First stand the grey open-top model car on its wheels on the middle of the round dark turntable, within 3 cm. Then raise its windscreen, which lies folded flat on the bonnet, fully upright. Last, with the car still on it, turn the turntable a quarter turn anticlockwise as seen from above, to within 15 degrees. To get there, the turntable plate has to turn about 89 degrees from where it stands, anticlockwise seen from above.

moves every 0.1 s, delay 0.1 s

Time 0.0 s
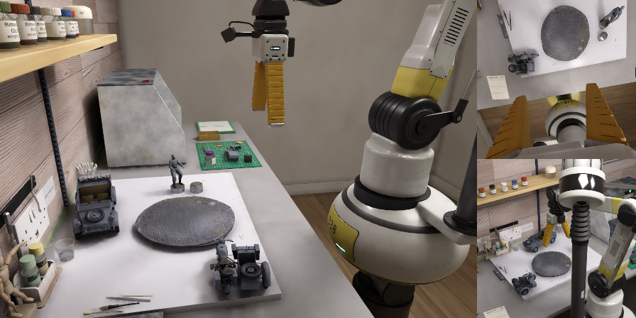C521 R514545429500600500481500598111e620460457

hold
R497502501500501500500
R493505503500504500500
R485512506500509500500
R476519510500514500500
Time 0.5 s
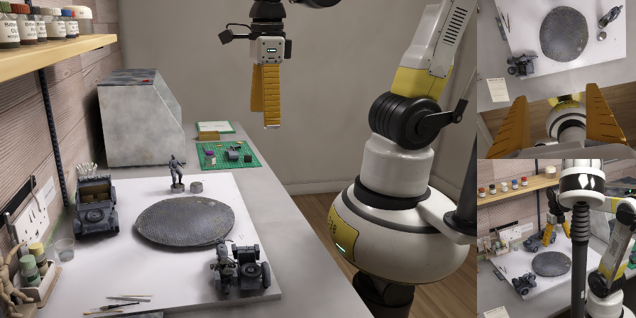C521 R511547431500600500487500599111e617459455

R465526514500519500500
R458532517500524500500
R454536519500526500500
R452537520501527500500
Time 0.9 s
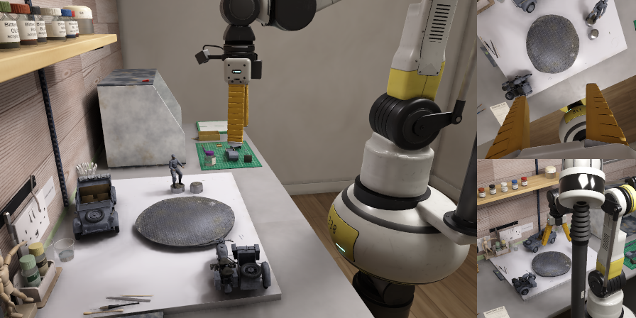C521 R495560437501600499519501598111e596456451

R452537520501527501500
R452536520501528501500
R452536520501528501500
R452536519501527501500
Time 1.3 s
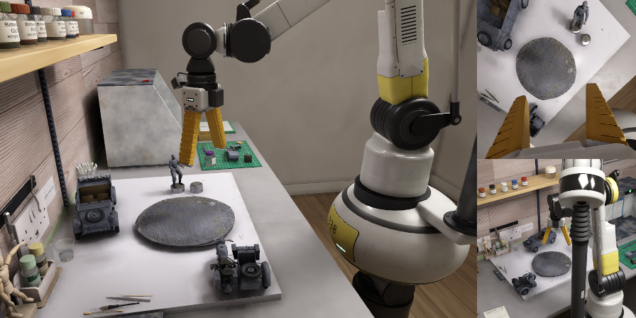C521 R472577446501600500560500580111e570460449

R450535517500529501500
R449532515500532501500
R448526510501526501500
R449519505501515501500
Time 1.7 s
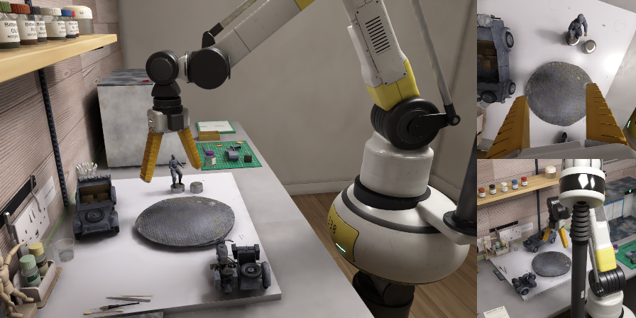C521 R454589451501600500585500553111e546471451

R449512500500508501500
R449508496500505501500
R448504492500505501500
R448502490500505501500
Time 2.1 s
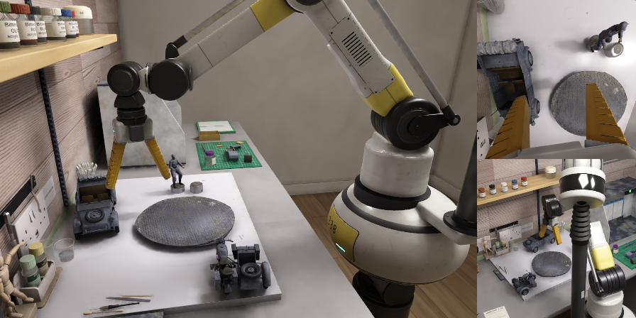C521 R430593449501600500591499543111e530483450

R451500490500505501500
R455500491500505501500
R465499492500504502500
R478499495500502502500
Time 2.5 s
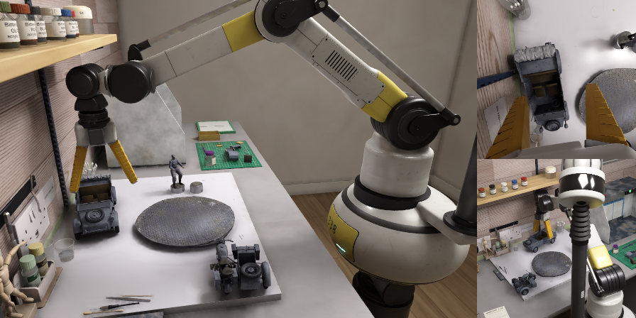C521 R414594446501600500593499536111e519498449

R488498497
R495499498500500501500
R498499499
hold
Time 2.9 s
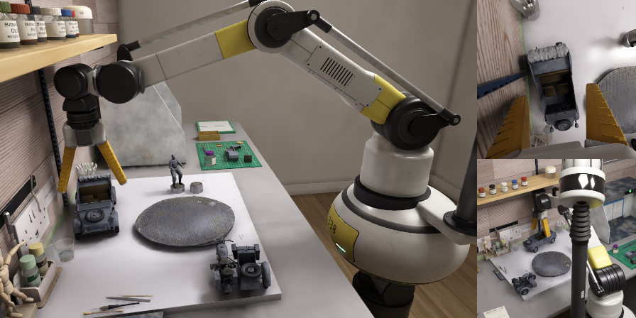C521 R411594446500600500593500536111e517500448

hold
R501500499
R501503497
R501507494500499500495
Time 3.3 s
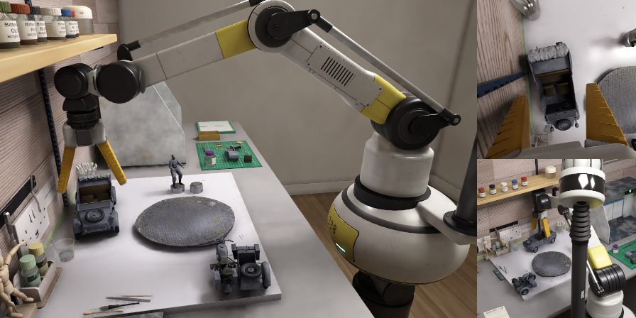C521 R411594445500600500593500536111e517500448

R501515495
R501520497500500500493
R500519499
R500513500
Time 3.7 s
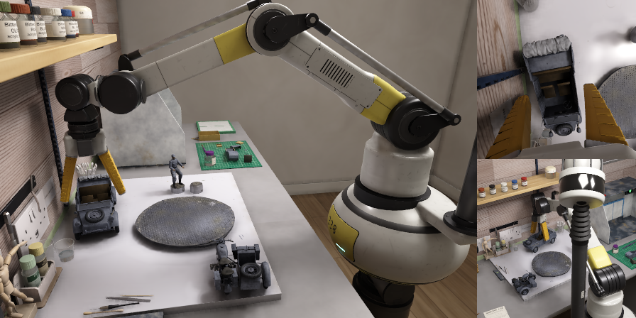C521 R411602444500600500593500536104e516502448

R500506500
R500502501
hold
R500500500500500500475
hold
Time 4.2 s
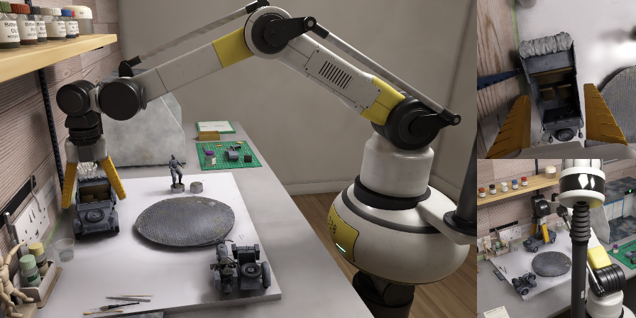C521 R411603444500600500593500536104e515503448

hold
hold
hold
hold
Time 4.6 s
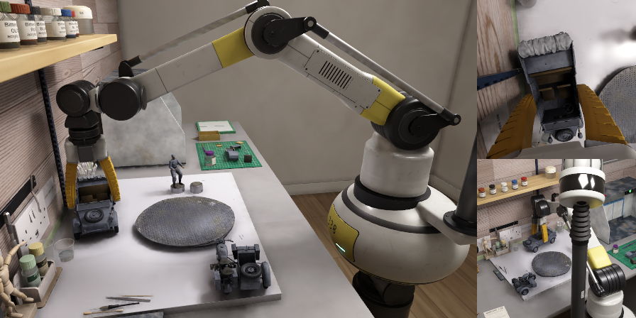C521 R411603444500600500593500536080e515503448

R500498500
R500494500500500500496
R501488500
R501482500
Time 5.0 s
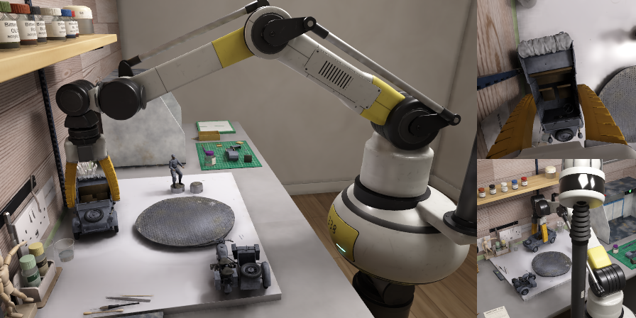C521 R411601444500600500593500536080e516502448

R500480500
R500485500
R500491500
R500495500
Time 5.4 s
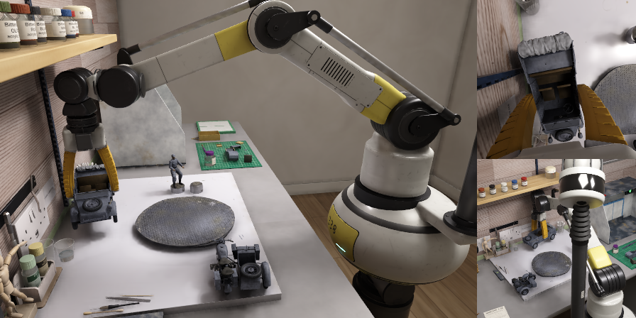C521 R411595444500600500593500536080e517500448

hold
hold
hold
R505499500
R512499499
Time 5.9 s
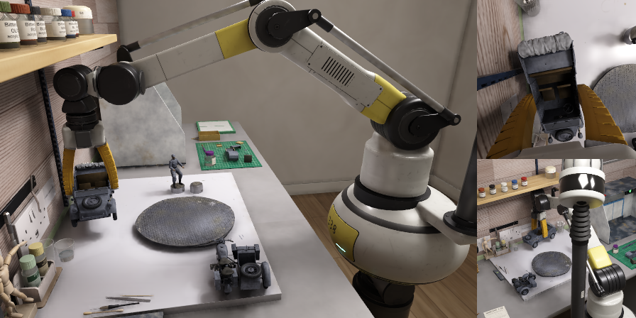C521 R411594444500600500593500536080e518499448

R523499497
R532499496
R539499496
R544499495
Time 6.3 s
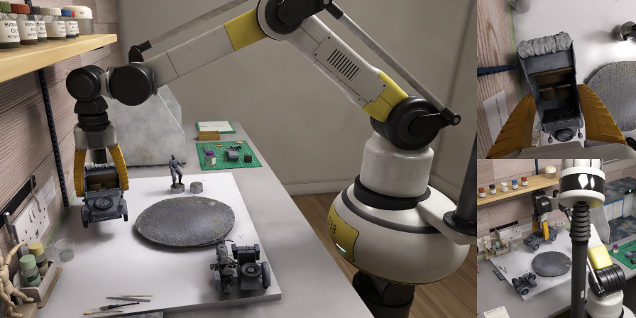C521 R422594443499600500593501536080e526489447

R545499495
R546498495
R546498495
R546499494
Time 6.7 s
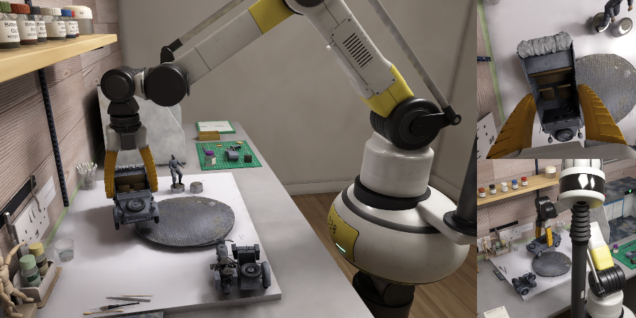C521 R440594441499600500593501536080e537477447

R546499494
R545499495
R541499496
R536499496
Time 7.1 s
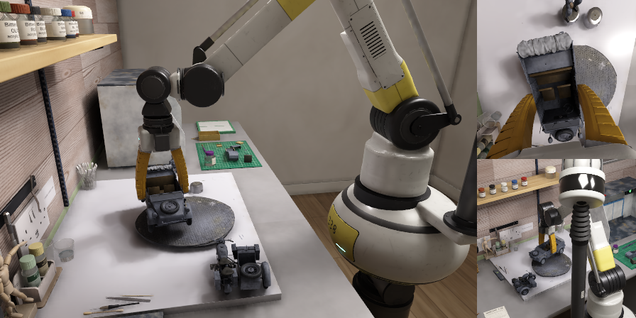C521 R460594439499600500593501536080e549469446

R524501497
R515504498
R508506499
R504508499
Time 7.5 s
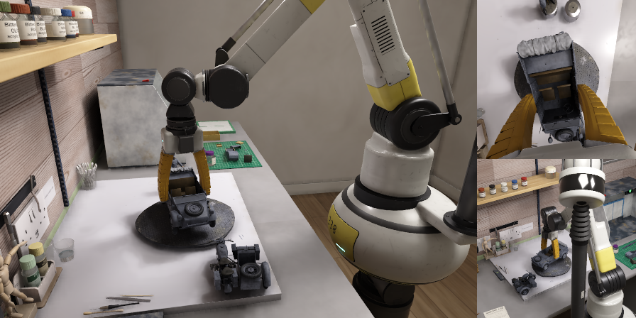C521 R469595438500600500593500536080e552467446

R502509500
R500508500
R500504500
R500501500
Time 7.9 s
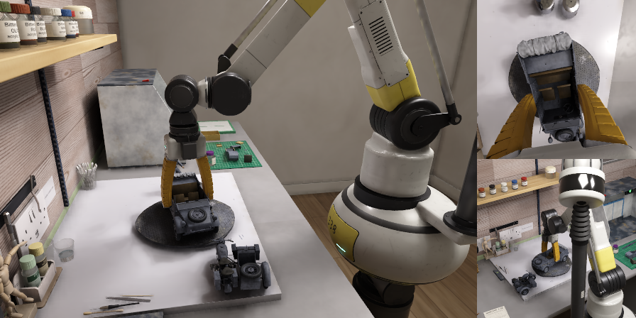C521 R470599438500600500593500536080e551468446

hold
hold
hold
R500499500
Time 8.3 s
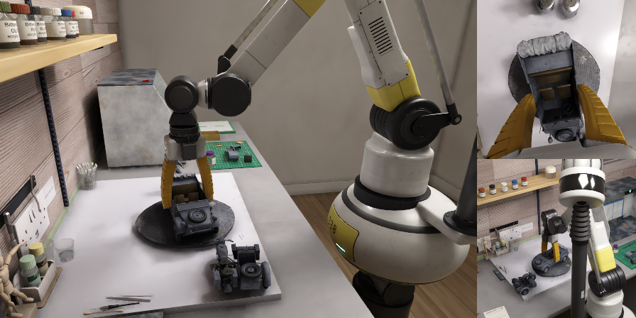C521 R470599438500600500593500536080e551468446

hold
hold
hold
R500500500500500500518
hold
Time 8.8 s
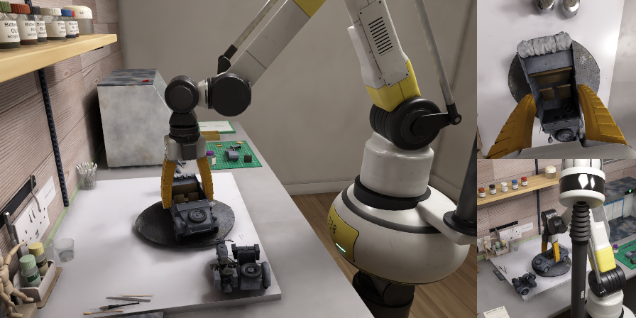C521 R470599438500600500593500536080e551468446

hold
hold
hold
hold
hold
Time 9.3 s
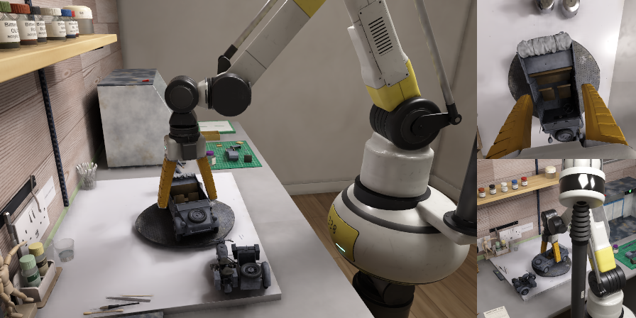C521 R470599438500600500593500536100e551468446

hold
R500499499
R500494498
R501491493500501500497
R505491484500503500497
